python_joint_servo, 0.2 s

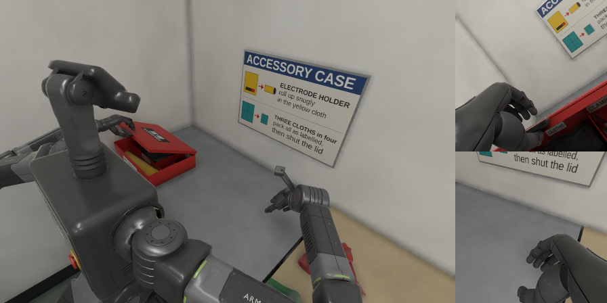R joints 84 79 -79 116 98 -52 40, 426 -250 994, -18 51 -84, 98 12 -13, 40, tips 15 20 124, 21 74 126, 4 74 125, -13 75 122, -28 77 109. L joints 117 138 -106 131 95 -26 -18, 312 486 1030, 64 -3 -77, -77 2 -64, 26, tips 15 -27 125, 21 -67 126, 4 -67 125, -13 -68 122, -28 -70 109. Torso joints 278. Base. Camera -89 -469 1559, 64 53 -55, 67 -74 5
right.servo_j([1.473, 1.381, -1.382, 2.027, 1.709, -0.913, 0.706])
right.gripper.move(0.040)
right.move_thumb(0.015, 0.020, 0.124)
right.move_index(0.021, 0.074, 0.126)
right.move_middle(0.004, 0.074, 0.125)
right.move_ring(-0.013, 0.075, 0.122)
right.move_little(-0.028, 0.077, 0.109)
left.servo_j([2.035, 2.405, -1.854, 2.278, 1.662, -0.456, -0.319])
left.gripper.move(0.026)
left.move_thumb(0.015, -0.027, 0.125)
left.move_index(0.021, -0.067, 0.126)
left.move_middle(0.004, -0.067, 0.125)
left.move_ring(-0.013, -0.068, 0.122)
left.move_little(-0.028, -0.070, 0.109)
torso.move(0.278)
base.move(0.000, 0.000, 0.000)

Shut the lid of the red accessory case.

right.move_thumb(0.015, 0.019, 0.124)
right.move_little(-0.027, 0.076, 0.109)
left.servo_j([2.081, 2.474, -1.932, 2.274, 1.731, -0.437, -0.478])
left.gripper.move(0.024)
left.move_thumb(0.015, -0.028, 0.124)
left.move_little(-0.027, -0.070, 0.109)
